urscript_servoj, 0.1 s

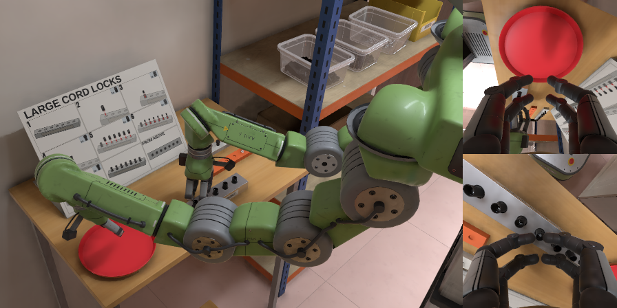R joints -30 25 28 56 127 139 40, 540 64 44, 0 0 -100, -45 89 0, 10, tips 18 -14 131, 18 12 131, -18 9 130, -18 -9 130. L joints 23 34 26 47 144 152 -73, 607 303 104, 3 -45 -89, 100 7 0, 21, tips 18 19 146, 18 -19 146, -18 -18 146, -18 19 147. Torso joints 675. Base. Camera -24 780 943, 42 -64 -64, -81 -58 4
servoj([-0.5188, 0.4287, 0.4883, 0.9762, 2.2108, 2.4263, 0.6965]) # right
rq_move(235) # right
set_thumb([0.018, -0.014, 0.131]) # right
set_index([0.018, 0.012, 0.131]) # right
set_middle([-0.018, 0.009, 0.130]) # right
set_ring([-0.018, -0.009, 0.130]) # right
servoj([0.3990, 0.5954, 0.4624, 0.8287, 2.5199, 2.6584, -1.2662]) # left
rq_move(212) # left
set_thumb([0.018, 0.019, 0.146]) # left
set_index([0.018, -0.019, 0.146]) # left
set_middle([-0.018, -0.018, 0.146]) # left
set_ring([-0.018, 0.019, 0.147]) # left
set_torso([0.675])
set_base([0.000, 0.000, 0.0000])

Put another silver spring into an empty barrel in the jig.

servoj([-0.5204, 0.4293, 0.4989, 0.9729, 2.1999, 2.4409, 0.6872]) # right
rq_move(221) # right
set_thumb([0.018, -0.016, 0.130]) # right
set_index([0.018, 0.017, 0.130]) # right
set_middle([-0.018, 0.015, 0.130]) # right
set_ring([-0.018, -0.015, 0.130]) # right
rq_move(211) # left
set_middle([-0.018, -0.018, 0.147]) # left
set_base([0.000, 0.000, -0.0001])
